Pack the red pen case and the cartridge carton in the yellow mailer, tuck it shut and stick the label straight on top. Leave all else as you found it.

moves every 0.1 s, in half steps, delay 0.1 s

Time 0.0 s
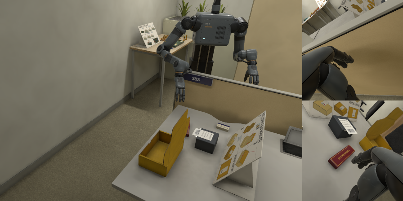C529 R562678593499600500501500400096t517487622i529606624m506607625r482607621e534629703 L693660620500600500498500600096t517513622i529394623m506393625r482393621e708639729

hold
R502494501 L507500503
R502482501 L519502505
R504462500 L541504511
R509438499 L564504516
R515418501 L586498520
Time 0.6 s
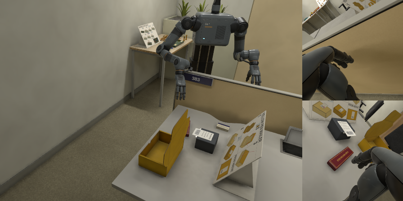C529 R563670593499600500501500400096t517487622i529606623m506607625r482607621e533628702 L701660623500600500498500600096t517513622i529394623m506393625r482393621e711637732

R519406501 L601490522
R522400500 L603474516
R524400499 L595456509
R524400499 L580436499
R524400499 L564416488
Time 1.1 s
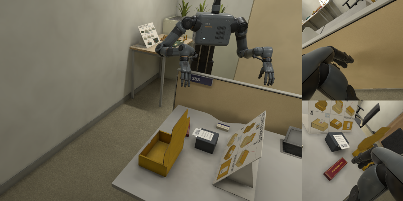C529 R569643593499600500501500400096t517487622i529606623m506607625r482607621e531625694 L727651626500600500498500600096t517513622i529394623m506393625r482393621e721632735

R526400499 L542404480
R526400499501500498500 L522398472
R528400500 L498398465
R526400499 L479402460
R524406499 L460410454501500498500
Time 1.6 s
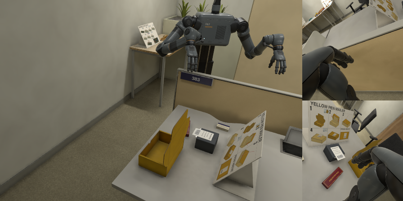C529 R576616593500600500501500400096t517487622i529606623m506607625r482607621e532619678 L730624618500600499498501600096t517513622i529394623m506393625r482393621e734628715

R520418499e508466441 L443418452
R515438499e502466456 L430430449
R509458499e496472473 L419442449
R504478500e494482487 L410454450
Re495492496 L404464450e502462413
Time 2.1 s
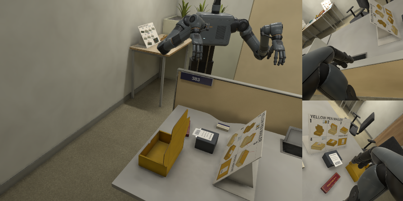C529 R580601593500600500501500400096t517487622i529606623m506607625r482607621e532612668 L711606605500600500498500600096t517513622i529394623m506393625r482393621e738620688

L408472454e504456424
R500500500 L418480462e497462435
L436488471e501464453
L458494482e504472472
L478496491e502486488
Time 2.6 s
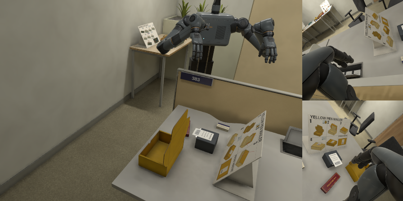C529 R580601593500600500501500400096t517487622i529606623m506607625r482607621e532611668 L690601595501600500499500600096t517513622i529394623m506393625r482393621e738610672

L493498497
hold
hold
hold
B500500498
B500500492
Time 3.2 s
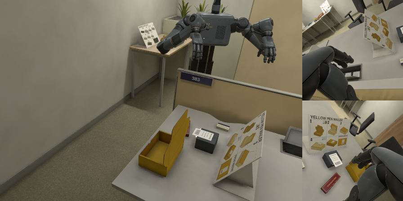C529 R580601593500600500501500400096t517487622i529606623m506607625r482607621e532611668 L690601594500600500499500600096t517513622i529394623m506393625r482393621e738609671

B500500483
B500500474
R496500500 L496500500 B500500466
B500500459
R497500501 B500500452
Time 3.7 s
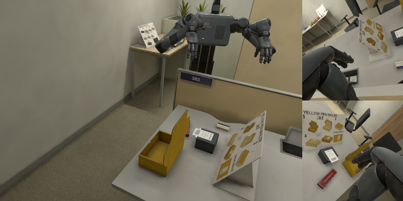C529 R569601598500600500492500400096t517487622i529606623m506607625r482607621e526611679 L679601590500600500507500600096t517513622i529394623m506393625r482393621e732609661

B500500446
R499500502 L498500499 B500500440
B500500435
B500500430
B500500425
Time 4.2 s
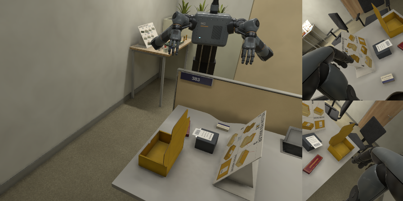C529 R542601615500600500471500404096t517487622i529606623m506607625r482607621e518611704 L647601583500600500529500596096t517513622i529394623m506393625r482393621e714609640

R499498504 L499498502 B500500421
B500500420
L499498502500502500500 B500500418
B500500416
B500500415
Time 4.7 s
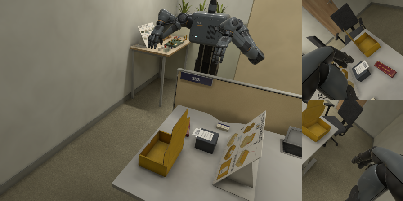C529 R513601648500600500444500417096t517487622i529606623m506607625r482607621e516611740 L604601586500600500556500583096t517513622i529394623m506393625r482393621e684609620

R500500500 B500500416
B500500418
L502500501 B500500420
B500500424
B500500427
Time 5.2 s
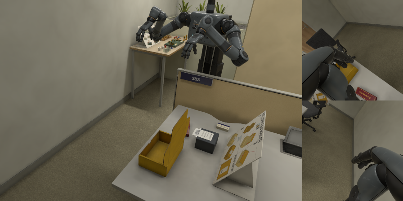C529 R494601688500600500421500438096t517487622i529606623m506607625r482607621e526612774 L562601601500600500579500562096t517513622i529394623m506393625r482393621e650609609

B500500431
B500500437
B500500443
R501500498 L503500499 B500500450
B500500457
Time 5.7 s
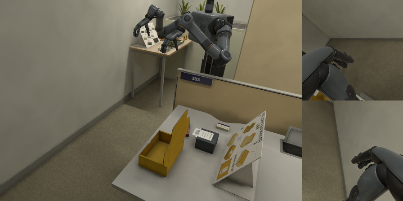C529 R489601722500600500409500459096t517487622i529606623m506607625r482607621e539612798 L534601622500600500591500541096t517513622i529394623m506393625r482393621e622609609

B500500464
B500500471
R501500498 L501500498500498500500 B500500480
B500500488
R501498496 L503500497
